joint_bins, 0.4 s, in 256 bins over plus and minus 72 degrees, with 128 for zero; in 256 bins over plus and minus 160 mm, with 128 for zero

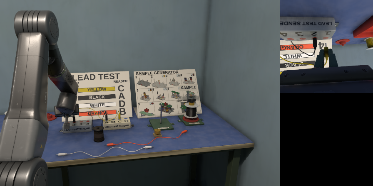R joints -41 40 88 98 16 -109, 483 467 96, 40 72 -56, -87 49 2, 11. Torso joints 395. Base. Camera -83 -516 535, 73 62 -29, 65 -76 0

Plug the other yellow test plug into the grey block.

127 132 124 130 127 125 0 128 128 128 128
